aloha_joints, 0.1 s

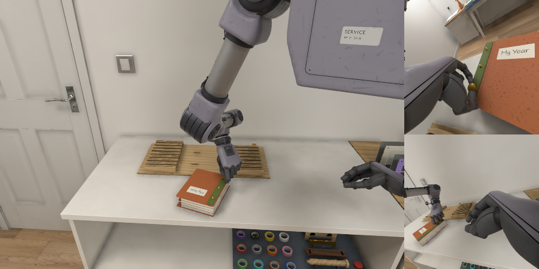R joints -35 -5 117 70 -66 -31, 212 -17 194, -19 83 -53, 92 34 20, 4, tips 15 37 125, 21 57 125, 5 57 125, -12 57 122, -30 58 110. L joints -8 25 82 52 -100 -134, 225 381 52, 0 0 -100, 64 77 0, 7, tips 15 -30 108, 22 -60 109, 5 -45 63, -12 -43 56, -28 -40 51. Torso joints 753. Base. Camera -551 30 690, 77 45 -46, 50 -87 -2
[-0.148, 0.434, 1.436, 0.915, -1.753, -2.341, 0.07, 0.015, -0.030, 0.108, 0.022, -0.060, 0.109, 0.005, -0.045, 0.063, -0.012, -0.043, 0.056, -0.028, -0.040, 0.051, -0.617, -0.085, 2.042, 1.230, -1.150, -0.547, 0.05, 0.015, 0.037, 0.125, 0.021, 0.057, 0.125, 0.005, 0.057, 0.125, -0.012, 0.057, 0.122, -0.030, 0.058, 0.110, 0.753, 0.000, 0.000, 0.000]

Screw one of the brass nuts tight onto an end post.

[-0.154, 0.437, 1.441, 0.917, -1.752, -2.339, 0.00, 0.016, -0.034, 0.107, 0.022, -0.057, 0.109, 0.005, -0.044, 0.064, -0.012, -0.043, 0.055, -0.028, -0.040, 0.051, -0.618, -0.085, 2.042, 1.230, -1.150, -0.547, 0.05, 0.015, 0.037, 0.125, 0.021, 0.057, 0.125, 0.005, 0.056, 0.125, -0.012, 0.057, 0.122, -0.031, 0.058, 0.110, 0.753, 0.000, 0.000, 0.000]
